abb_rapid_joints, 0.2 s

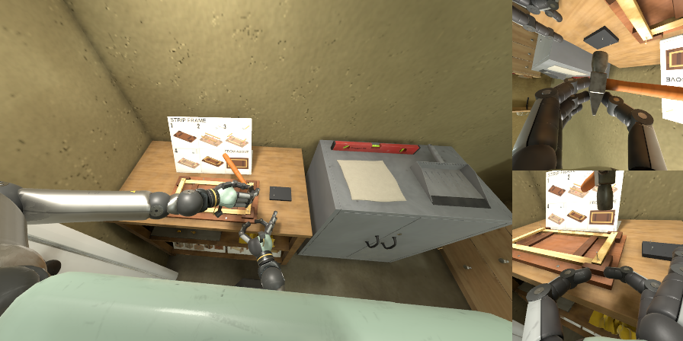R joints -10 18 -66 97 44 1 99, 405 47 66, 90 38 -19, 39 -92 0, 16, tips 0 -18 129, 23 103 129, 0 16 130, -23 103 129. L joints 62 62 -107 128 8 -22 -24, 475 63 203, 55 -68 -48, 74 66 -8, 13, tips 0 13 144, 23 -19 146, 0 -18 145, -23 -31 147. Torso joints 866. Base. Head 5 52. Camera 128 8 766, 62 5 -79, 8 -100 0
T_ROB_R: MoveAbsJ [-10.2,18.3,-66.0,96.6,43.8,0.9,98.7], vmax, fine, tool0;
T_ROB_R: g_MoveTo 15.8;
T_ROB_R: Set_thumb [0.0,-17.6,128.6];
T_ROB_R: Set_index [23.0,102.8,128.8];
T_ROB_R: Set_middle [0.0,16.0,130.5];
T_ROB_R: Set_ring [-23.0,103.1,128.7];
T_ROB_L: MoveAbsJ [61.9,62.1,-106.9,127.7,7.6,-21.9,-23.9], vmax, fine, tool0;
T_ROB_L: g_MoveTo 13.3;
T_ROB_L: Set_thumb [0.0,12.9,143.6];
T_ROB_L: Set_index [23.0,-18.7,145.7];
T_ROB_L: Set_middle [0.0,-18.1,145.2];
T_ROB_L: Set_ring [-23.0,-31.2,146.9];
Set_torso [865.5];
Set_base [0.0,0.0,0.0];
Set_head [4.7,51.6];

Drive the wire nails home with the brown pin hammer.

T_ROB_R: MoveAbsJ [-9.8,23.2,-65.4,101.3,41.0,-2.0,99.2], vmax, fine, tool0;
T_ROB_R: g_MoveTo 16.1;
T_ROB_R: Set_thumb [0.0,-17.8,128.7];
T_ROB_R: Set_index [23.0,102.7,128.8];
T_ROB_R: Set_middle [0.0,16.1,130.4];
T_ROB_R: Set_ring [-23.0,102.9,128.9];
T_ROB_L: MoveAbsJ [61.9,62.1,-106.9,127.8,7.6,-22.1,-24.1], vmax, fine, tool0;
T_ROB_L: g_MoveTo 0.0;
T_ROB_L: Set_thumb [0.0,-5.5,134.3];
T_ROB_L: Set_index [23.0,-4.7,140.6];
T_ROB_L: Set_middle [0.0,-3.2,140.4];
T_ROB_L: Set_ring [-23.0,-30.9,146.8];
Set_base [0.1,0.0,0.0];
